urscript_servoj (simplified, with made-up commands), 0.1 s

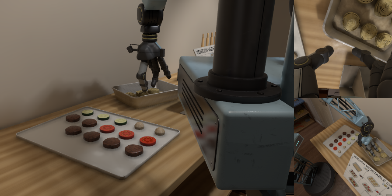R joints -25 50 -4 91 3 38 51, 753 272 108, 4 -1 -100, 85 -52 4, 45, tips 0 -36 176, 30 123 159, 0 33 178, -30 123 159. Torso joints 643. Camera -339 305 398, 95 -2 -31, -2 -100 2
servoj([-0.4340, 0.8711, -0.0755, 1.5801, 0.0545, 0.6636, 0.8878])
rq_move(179)
set_thumb([0.000, -0.036, 0.176])
set_index([0.030, 0.123, 0.159])
set_middle([0.000, 0.033, 0.178])
set_ring([-0.030, 0.123, 0.159])
set_torso([0.643])

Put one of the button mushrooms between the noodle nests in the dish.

servoj([-0.4966, 0.8300, -0.1031, 1.7066, 0.1040, 0.5992, 1.0165])
rq_move(185)
set_thumb([0.000, -0.034, 0.176])
set_index([0.030, 0.124, 0.157])
set_middle([0.000, 0.030, 0.178])
set_ring([-0.030, 0.124, 0.157])
